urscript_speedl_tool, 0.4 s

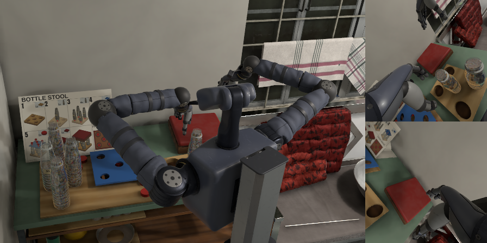R 250 940 1734, 0 100 0, -62 0 79, 96, tips 15 -12 123, 21 106 124, 4 106 125, -13 107 122, -28 104 102. L 64 972 1516, 1 100 0, -14 0 -99, 67, tips 15 -6 125, 24 -88 126, 6 -87 125, -10 -41 64, -22 -40 58. Base. Camera 1255, 3 53 85, 100 -5 0

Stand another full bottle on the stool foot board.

speedl(in_tool([0.000, 0.000, 0.000, 0.00, 0.00, 0.00]), a=5) # right
rq_move(0) # right
set_thumb([0.000, 0.000, 0.000]) # right
set_index([0.000, 0.000, 0.000]) # right
set_middle([0.000, 0.000, 0.000]) # right
set_ring([0.000, 0.000, 0.000]) # right
set_little([0.000, 0.000, 0.000]) # right
speedl(in_tool([-0.281, 0.017, -0.002, -0.01, 0.00, -0.19]), a=5) # left
rq_move(77) # left
set_thumb([0.000, 0.000, 0.000]) # left
set_index([0.000, 0.000, 0.000]) # left
set_middle([0.000, 0.000, 0.000]) # left
set_ring([0.000, 0.002, 0.003]) # left
set_little([0.000, 0.000, 0.003]) # left
set_base([0.000, 0.000, 0.000])
